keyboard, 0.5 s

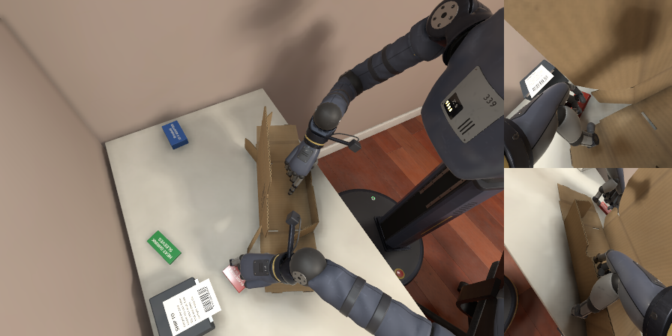R 153 759 421, 5 100 7, -64 8 -76, 68, tips 16 -8 123, 15 106 123, 6 44 74, -10 40 66, -21 39 60. L 4 756 162, 0 98 18, 100 -1 2, 28, tips 16 -17 107, 16 -77 108, 6 -43 74, -10 -40 66, -21 -39 60. Base. Camera 776, 0 85 52, 100 0 0

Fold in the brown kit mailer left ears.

R> x15 L> d28 w26
